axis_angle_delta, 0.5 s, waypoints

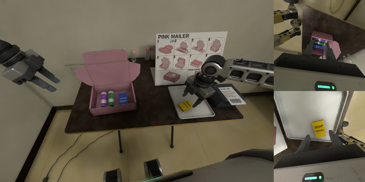R 363 -344 72, 1 0 -100, -98 -20 -1, 63. L 460 242 211, -1 -34 -94, 100 -4 0, 36. Base. Head -12 50. Camera 115 -16 509, 63 -13 -77, -21 -98 0

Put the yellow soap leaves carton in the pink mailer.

right position: -0.1 -0.2 -5.2
left position: 0.0 0.0 0.0
base: 0.0 0.0 0.0
